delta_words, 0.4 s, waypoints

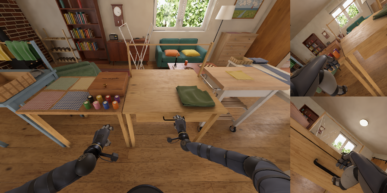R 247 689 471, 0 67 74, 0 -74 67, 32, tips 15 23 124, 21 70 126, 4 70 125, -12 71 121, -27 73 110. L -211 572 284, 0 91 42, 0 42 -91, 62, tips 15 -8 125, 21 -85 126, 4 -85 125, -13 -86 122, -28 -88 110. Base. Head 0 41. Camera 1437, 0 66 75, 100 0 0

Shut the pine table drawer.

R right 2 up 14 near 16 tipnear 2 open 24t500487500i500514500m500514500r500513500l500512500 L right 0 open 1t500501500m500500500r500499500l500500500
